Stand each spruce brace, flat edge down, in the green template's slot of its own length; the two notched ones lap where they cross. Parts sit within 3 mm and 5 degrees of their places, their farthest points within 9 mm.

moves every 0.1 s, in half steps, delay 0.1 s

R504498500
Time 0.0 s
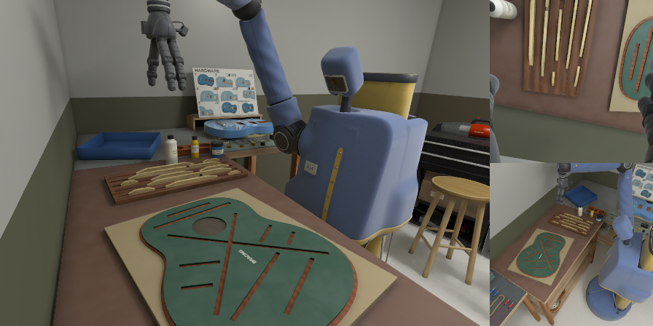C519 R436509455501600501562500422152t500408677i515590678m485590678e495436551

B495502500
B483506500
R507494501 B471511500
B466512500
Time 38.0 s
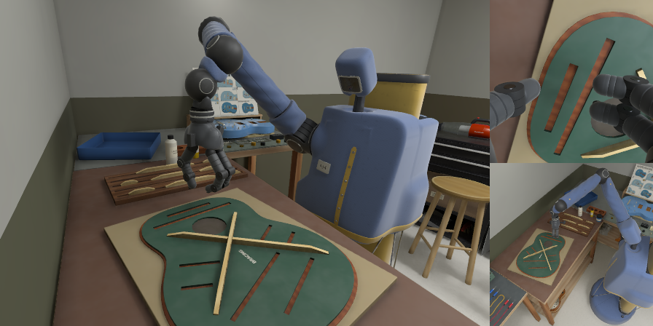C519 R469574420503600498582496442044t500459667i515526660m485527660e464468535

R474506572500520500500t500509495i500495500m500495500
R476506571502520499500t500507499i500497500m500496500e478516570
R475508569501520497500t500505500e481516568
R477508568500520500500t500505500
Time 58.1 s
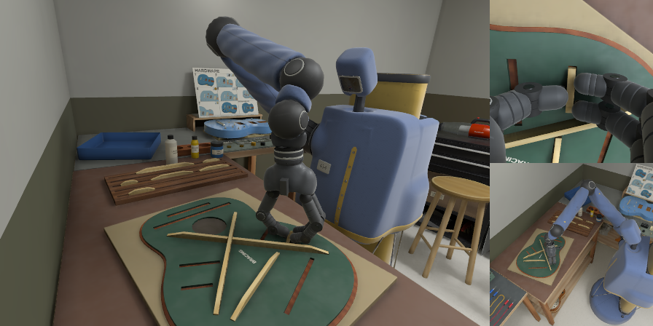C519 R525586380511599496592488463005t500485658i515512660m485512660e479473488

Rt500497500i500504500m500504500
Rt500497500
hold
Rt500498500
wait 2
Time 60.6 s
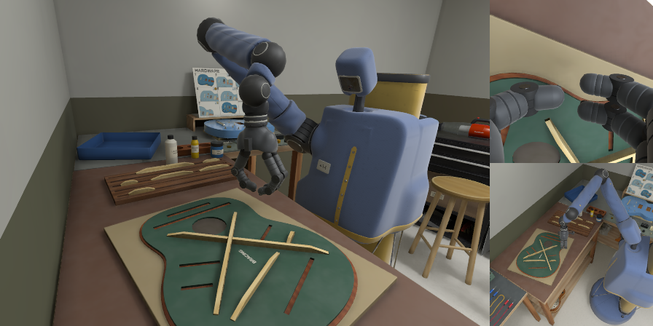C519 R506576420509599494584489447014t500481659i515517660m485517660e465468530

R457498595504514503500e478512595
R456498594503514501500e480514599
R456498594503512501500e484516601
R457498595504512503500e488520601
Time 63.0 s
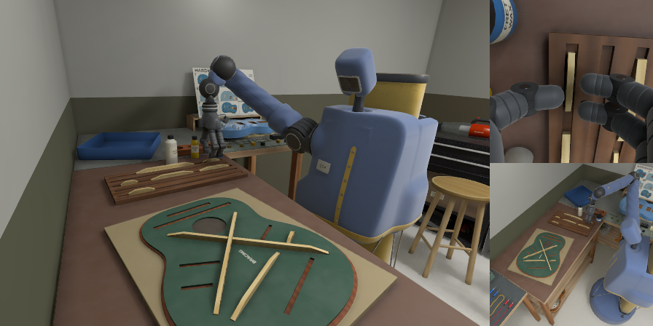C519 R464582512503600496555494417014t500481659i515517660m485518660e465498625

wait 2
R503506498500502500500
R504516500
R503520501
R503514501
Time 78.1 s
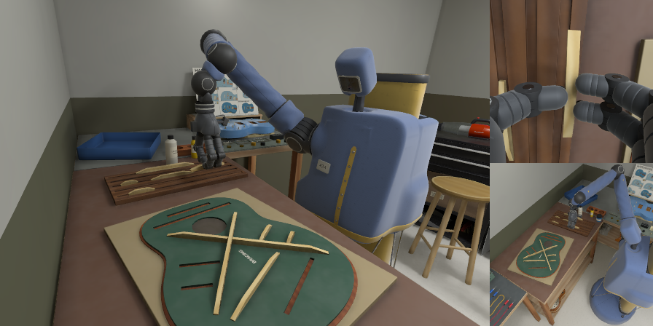C519 R467575459504600500558497419006t500485658i515513660m485513659e461472573

R494498400499496498500e499494404
R494496400500496500500e502496402
R494498400e504498401
R496500399500496500500e507500402
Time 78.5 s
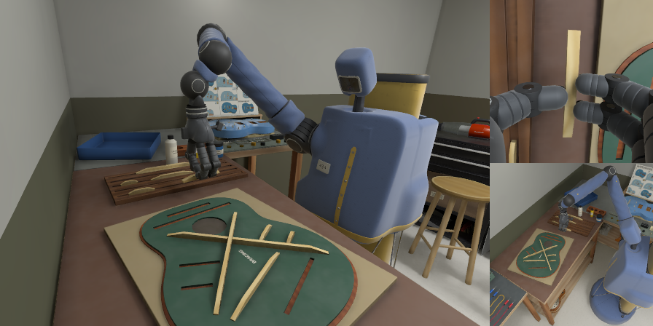C519 R465575438506600501561497420006t500485658i515513660m485513659e461469551

R497504401e509506401
R495510402500496500500e509512401
R496516411e507514411
R497524430498498501500
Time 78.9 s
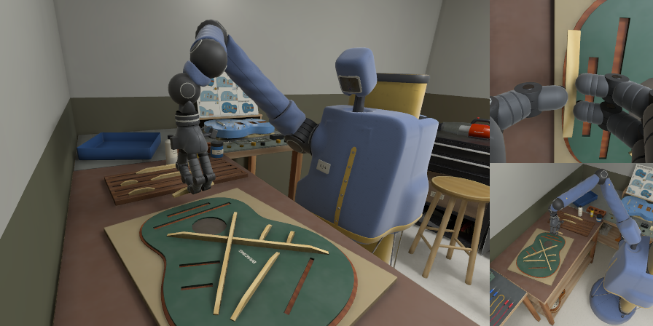C519 R463577417507600502563498422006t500485658i515513660m485513659e464469529

R499524457498498501500
R499522482
R502512495
R503504501
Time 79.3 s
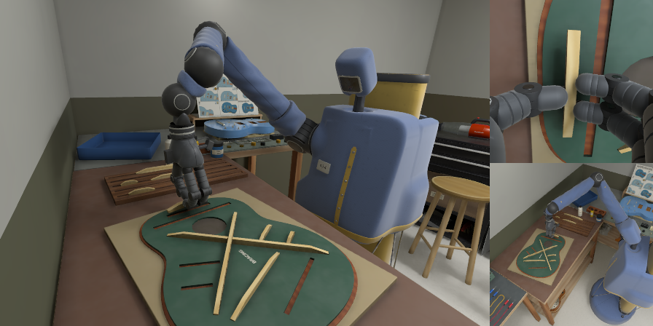C519 R462583409506600502563498423006t500485658i515513660m485513659e464472518

hold
hold
hold
R502504499
R503508498
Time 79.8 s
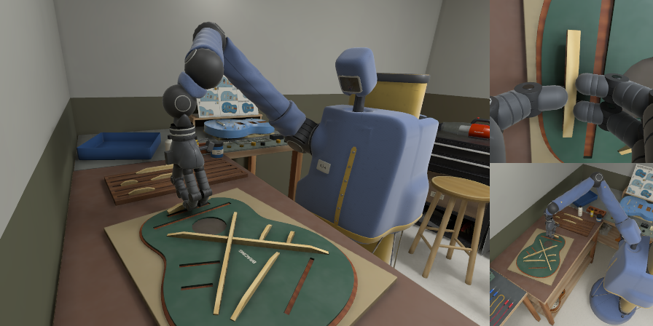C519 R462583409506600502563497423006t500485658i515513660m485513659e463473518

R504510500
R503506501
R502504499497500504500
R502504499496500505500
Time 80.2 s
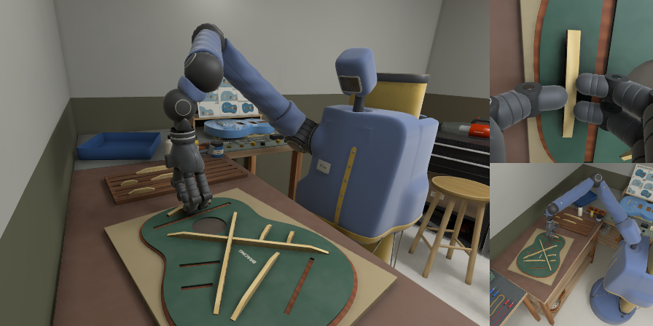C519 R462585409506600502563497423006t500485658i515513660m485513659e462474518

R502502499496500505500
R502502499497500504500
R502500499497500504500
R503500501
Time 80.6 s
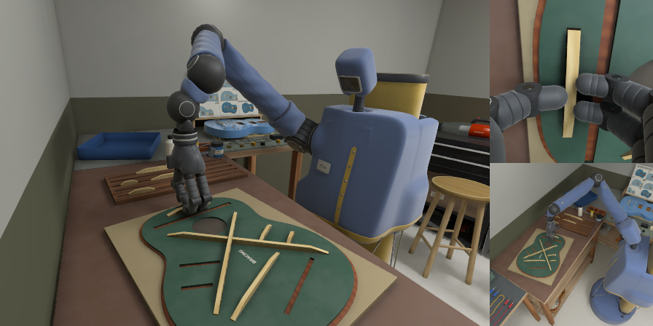C519 R462587409503600499563497423006t500485658i515513660m485513659e462474519

R503498501
hold
hold
Rt500504498i500497499m500497499
Rt500500501i500499500m500499500
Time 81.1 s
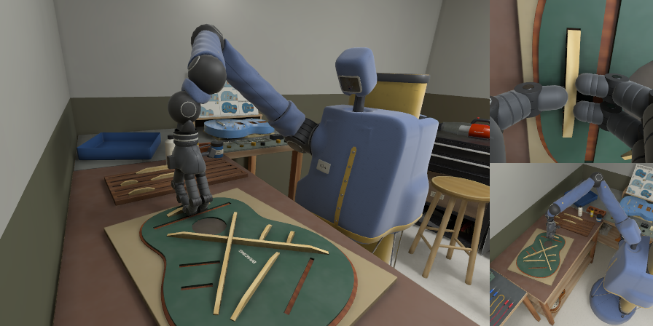C519 R462587409502600498563497423006t500485658i515513660m485513659e461474520

Rt500498500i500501500m500501500
Rt500497500i500503500m500503500
Rt500497499i500504500m500504500
Rt500497500i500504500m500504500
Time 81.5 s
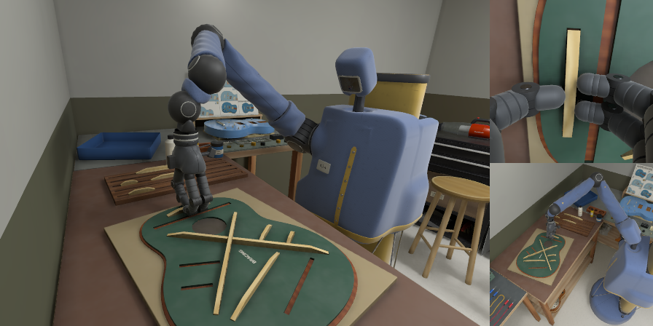C519 R462587409502600498563497423010t500482659i515515660m485515660e461474520

Rt500498500i500503500m500503500
Ri500502500m500502500
hold
Rm500501500
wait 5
R502496499
R502490499
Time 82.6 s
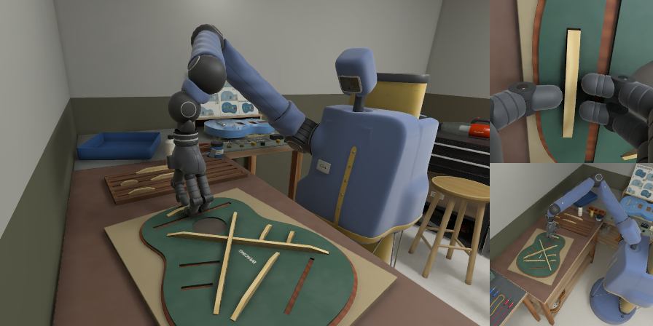C519 R462587409502600499563497423017t500479658i515519660m485519660e461474520

R503484501
R499474507
R492462518e510484522
R475458537500502500500e506482540
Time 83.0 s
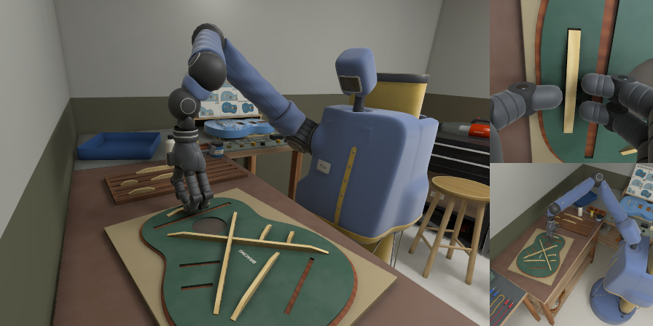C519 R462584409502600499563497423017t500479658i515519660m485519660e462473521

R460464559e497486559
R446474576500504500500e487494571
R445482582501504502500e487500574
R443490583501504502500e485504571
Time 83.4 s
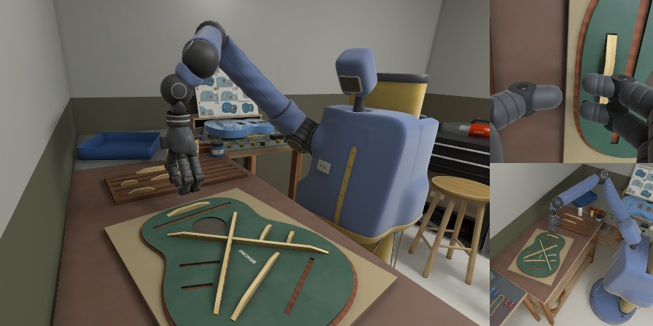C519 R454577421502600498562497422017t500479658i515519660m485519660e462470533

R445494582503504501500e486506570
R443496583503504501500e487508567
R445498582503504501500e489510566
R443498583e492510567
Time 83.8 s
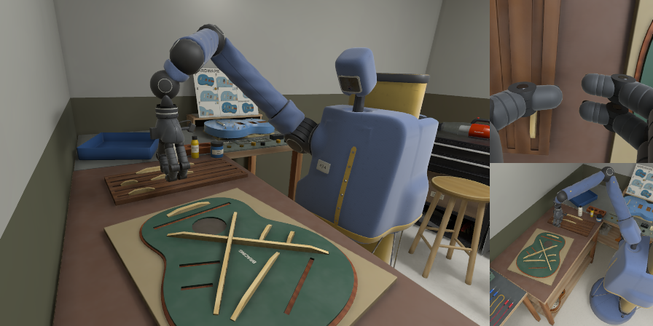C519 R442576438502600498560497420017t500479658i515519660m485519660e460471549

R443498583501504502500e492510564
R443498583e494512563
R443498583503504501500e495514560
R445504582503504501500e493518557
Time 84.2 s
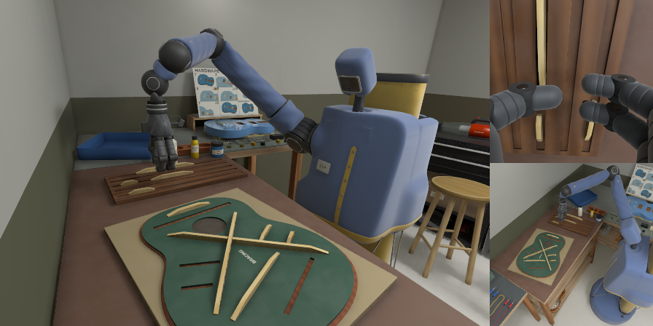C519 R429576456502600498558498419017t500479658i515519660m485519660e459473564

R444508580e495518556
R450512574501504502500e494518550
R460516559
R475516537
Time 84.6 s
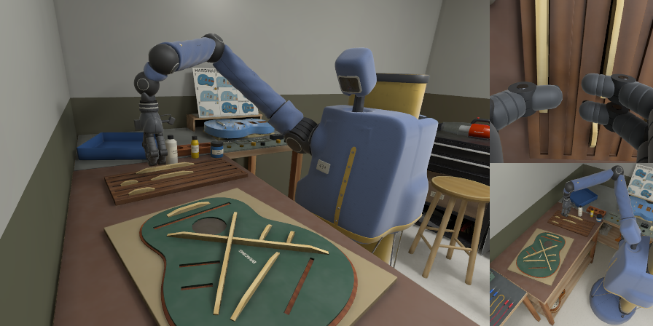C519 R418578473502600498556498417017t500479658i515519660m485519660e458476577

R489518518503502501500
R498512505
R503504501
hold
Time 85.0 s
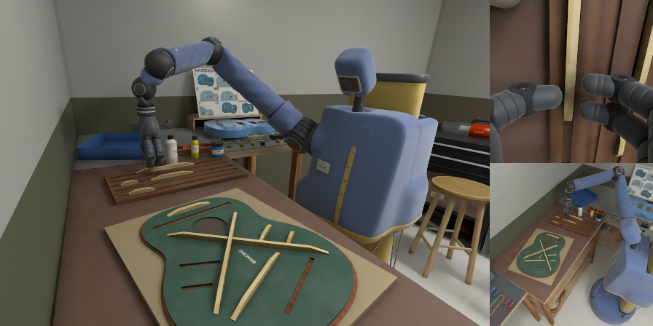C519 R414582478502600499555499416017t500479658i515519660m485519660e457479580

hold
hold
R502504499
R503512501
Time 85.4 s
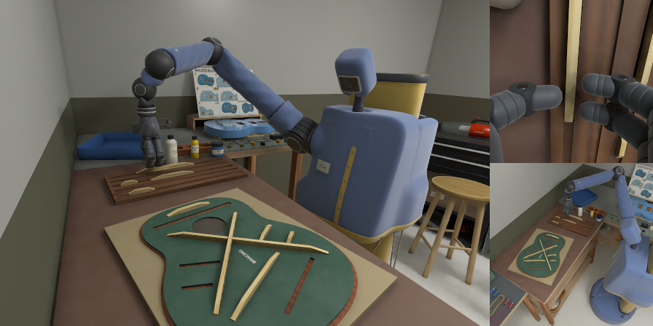C519 R414582478501600499555499416017t500479658i515519660m485519660e457479580

R503518501
R503516501
R503512498
R503506498
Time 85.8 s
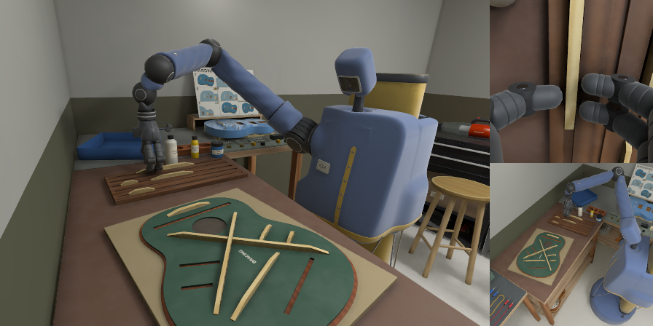C519 R414586479502600500555499416017t500479658i515519660m485519660e455481580

hold
R503498501
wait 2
Rt500504500i500495500m500496500
Rt500505500m500495500
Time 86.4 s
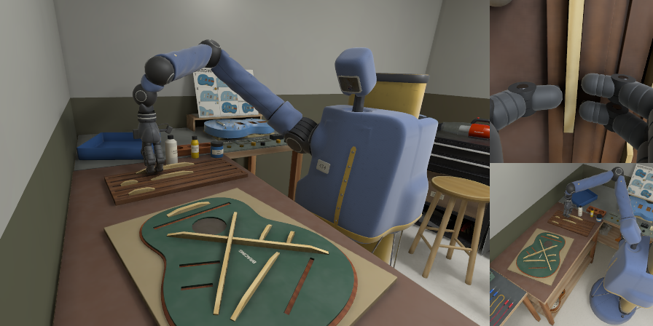C519 R414587478502600499555499416017t500480658i515519660m485519660e455481580

Rt500505500i500495500m500495500
Rt500504500i500495500m500495500
Rt500499500i500499500m500499500
Rt500502498i500497498m500498498
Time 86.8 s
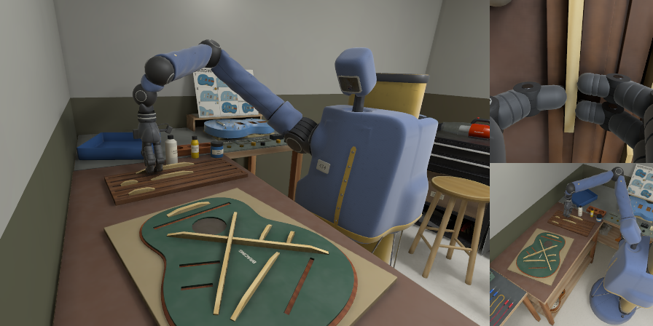C519 R414587478501600499555499416008t500484659i515514661m485515660e455481580

Rt500505496i500495496m500495497
Rt500508495i500493496m500494496
hold
Rt500508496i500493497m500494497
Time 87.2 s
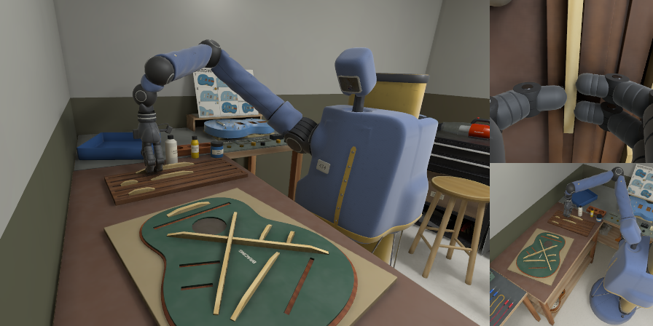C519 R414587478502600499555499416007t500484658i515513660m485514659e455481580

Rm500494498
hold
hold
R502488499
R503478498
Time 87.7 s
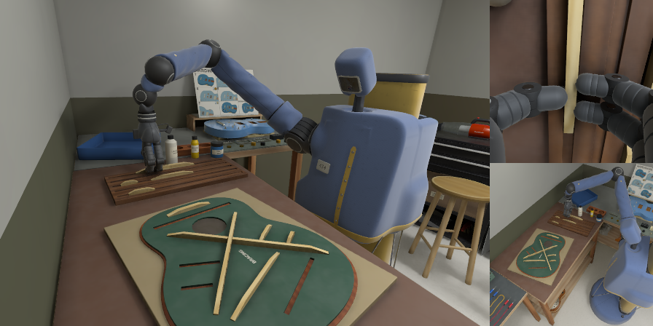C519 R414587478501600499555499416006t500484657i515513660m485513660e455481580

R508462491e512482493
R514450480
R528448452501498502500
R541454426503496501500
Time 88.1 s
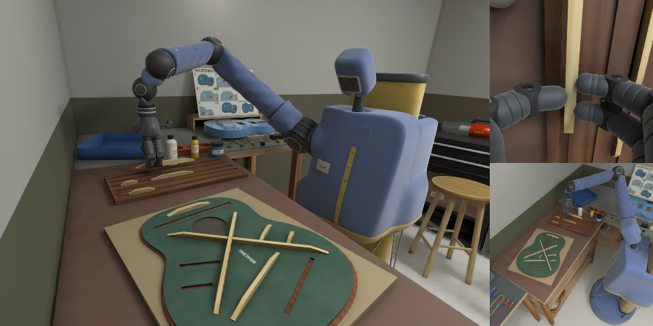C519 R415581477501600499555499416006t500484658i515513660m485513660e457478579

R549468412e510474421
R550478410502498499500e509478419
R552488409502498499500e505486419
R551494407502496499500e501492417
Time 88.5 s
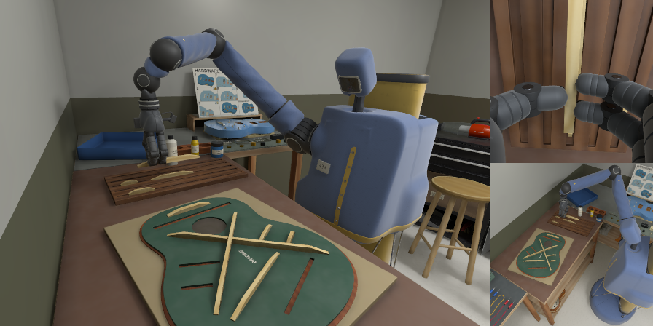C519 R424574460501600501557500418006t500484658i515513660m485513660e460472563

R551498407e503496416
R551498407500496500500e507498415
R551496407500496500500e509498414
R554496408e511500413
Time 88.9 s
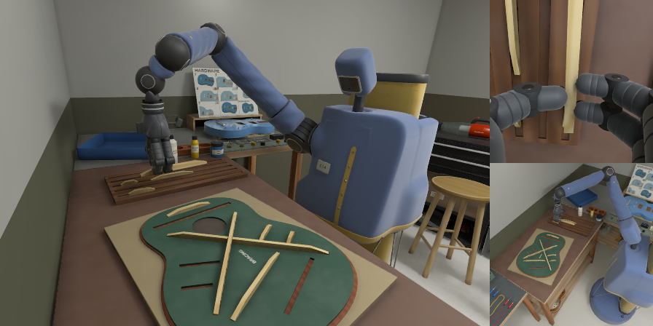C519 R434574440501600503559501419006t500484658i515513660m485513660e462469545

R553496406500498500500e514502412
R552498409502496499500e518504410
R551500407502496499500e520506409
R552504409e520510409
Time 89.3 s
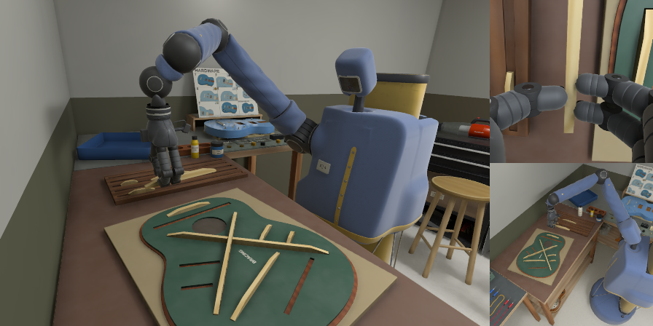C519 R444574420502600504560502420006t500484658i515513660m485513660e466468526

R550512410500498500500e521516410
R548518413500496500500
R539528430
R528534452500498500500
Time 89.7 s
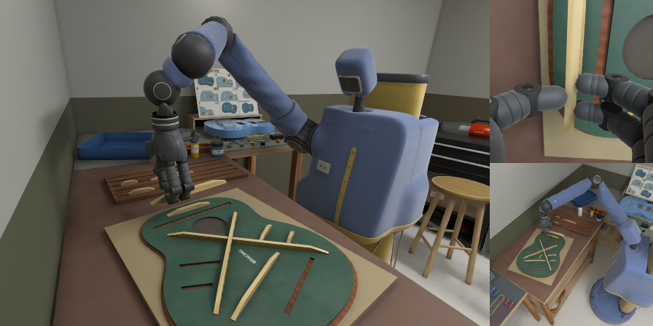C519 R454577401502600506562503422006t500484658i515513660m485513660e471470506

R514530476
R507520492
R504508500
hold
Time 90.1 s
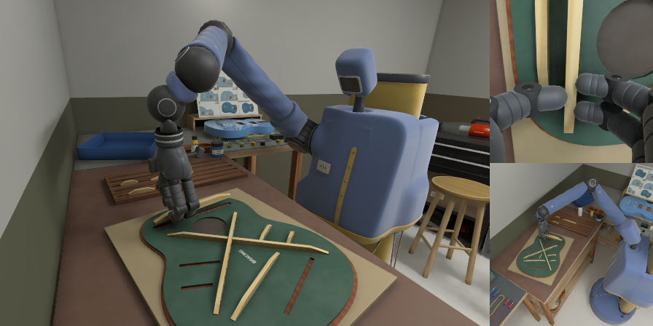C519 R457583394502600506563503422006t500484658i515513660m485513660e470474499

R503498501
hold
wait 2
R502502499
R502506499499500503500
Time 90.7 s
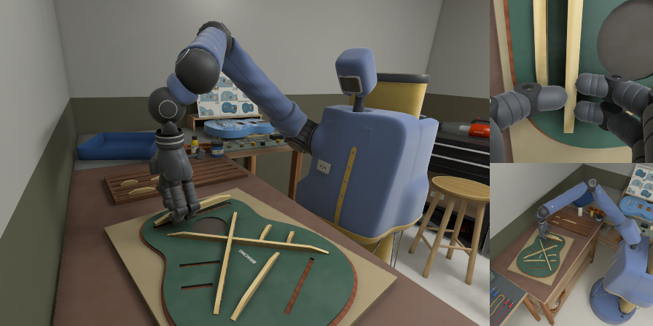C519 R457584394502600506563503422006t500484658i515513660m485513660e470475500

R502508499
R503506501
R502504499498500501500
R502502499497500504500
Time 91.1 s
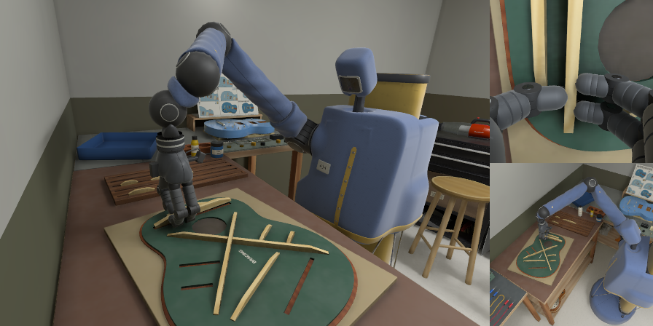C519 R457585394501600505563503422006t500484658i515513660m485513660e469475500

R502500499
R502498499497502504500
R502498499
R503498501498500501500
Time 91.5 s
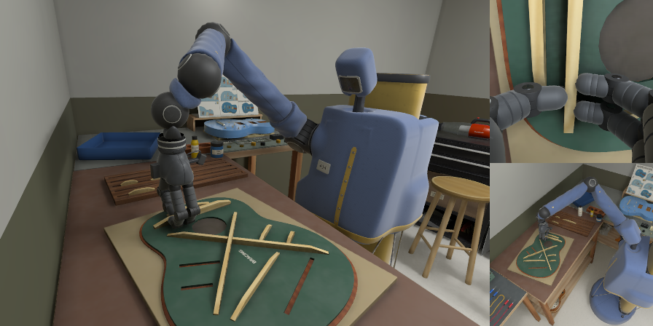C519 R457586394499600504562504422006t500484658i515513660m485513660e468476501

hold
hold
Rt500504498i500496498m500496498
Rt500501500i500499500m500499500
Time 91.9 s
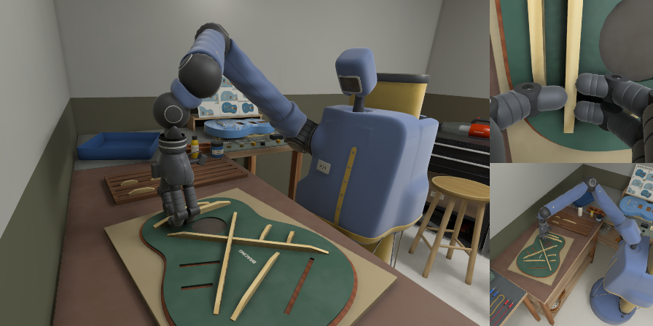C519 R457586394499600503562503422006t500484658i515513660m485513660e468476501

Rt500498500i500501500m500501500
Rt500497500i500503500m500503500
Rt500497499i500504499m500504499
Rm500503500
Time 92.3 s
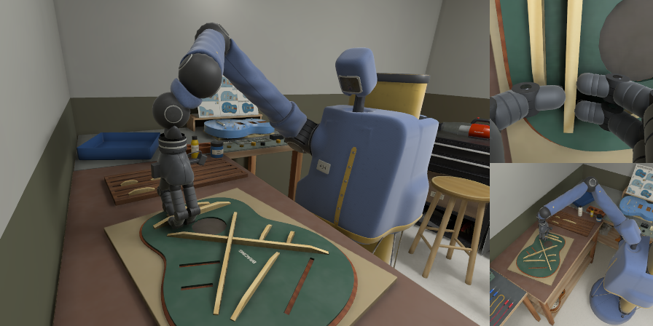C519 R457586394499600503562503422010t500482658i515514660m485515660e468476501

Rt500499500i500503500m500502500
Rm500502501
hold
R503498498t500500501
hold
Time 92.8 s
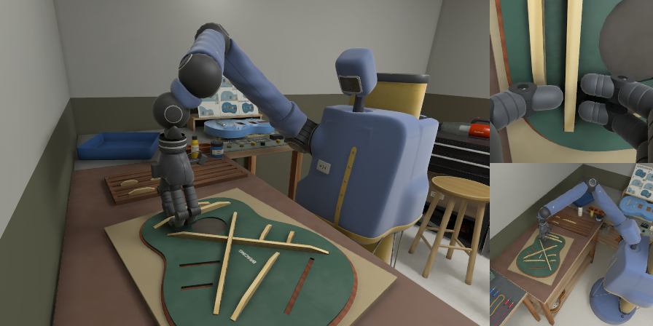C519 R457586394499600503562503422016t500480658i515518660m485519660e468476501

hold
R503496501
hold
R502490499
R503484498
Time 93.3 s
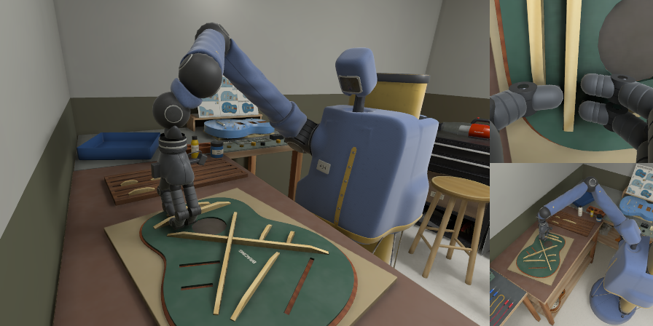C519 R457586394499600503562503422016t500480659i515518660m485519660e468476501

R498474505e509488504
R487464519
R468460537
R447466557497502499500
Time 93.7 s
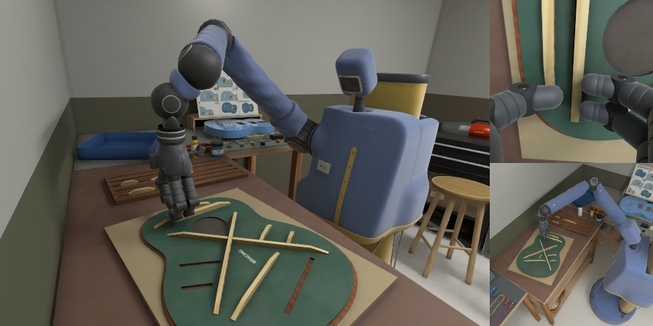C519 R455580396499600503562503422016t500480659i515518660m485519660e470473503

R435476569496502497500e472496569
R432484575498502497500e473498570
R434490574499502498500e475502565
R431494573497502499500e473508566
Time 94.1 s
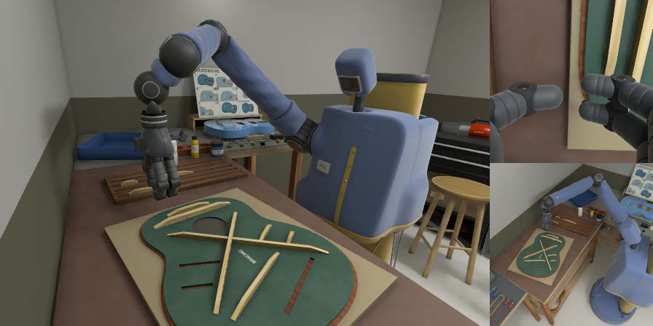C519 R441576411501600501561500421016t500480659i515518660m485519660e465471517

R429496574497504499500e473510566
R432496575e475510562
R432498575499502498500e477510561
R434500574499502498500e478514558
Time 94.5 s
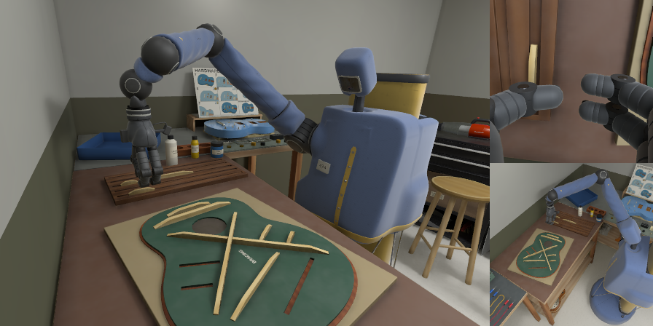C519 R426576427502600499560498420016t500480659i515518660m485519660e460472533

R432504575497502499500e480516557
R431508573497502499500e480518555
R437512568497502499500e480520546
R452516553e480520534
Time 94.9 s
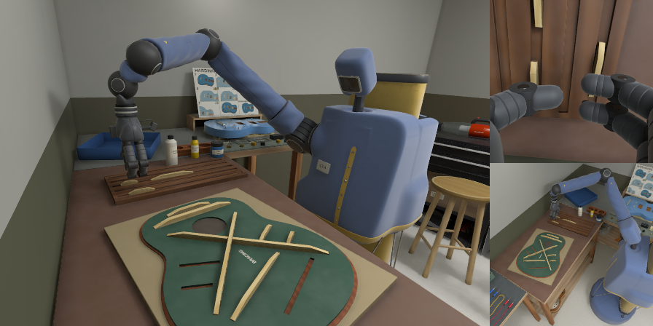C519 R412578443504600496559495419016t500480659i515518660m485519660e456475546

R469518534500502500500e484518520
R487518517
R498514505
hold
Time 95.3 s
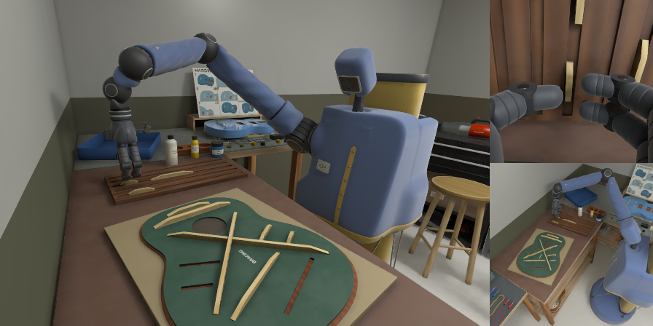C519 R406582449504600496558494419016t500480659i515518660m485519660e454478552

hold
hold
R502508499t500501499i500499500m500499499
R502518499t500503499i500498500m500497499
R502520499t500501500i500499500m500499500
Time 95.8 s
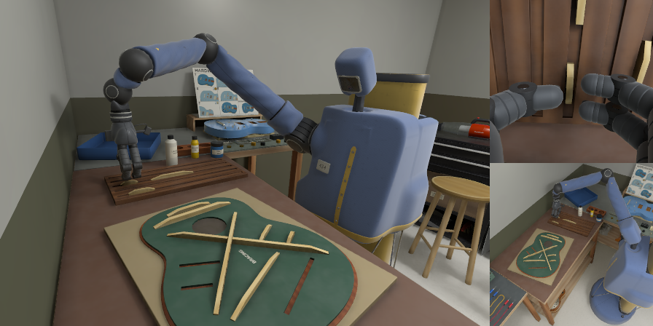C519 R406584449504600496558494419015t500480658i515518660m485519660e453479552

R503512501t500502499i500499499m500498499
R503506501t500499501i500500501m500500501
R503504501i500500501
R503502501
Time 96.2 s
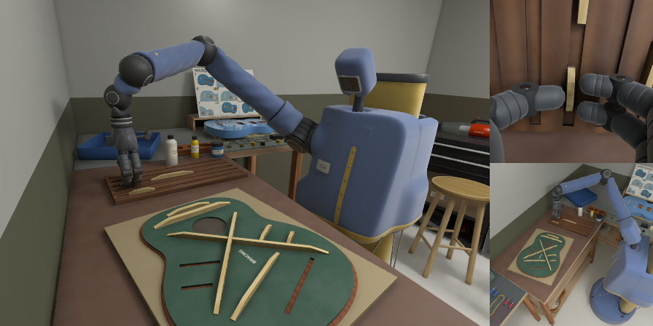C519 R406587449504600496558494418012t500482658i515517659m485517659e452480552

hold
hold
hold
Rt500505500i500494500m500494500
hold
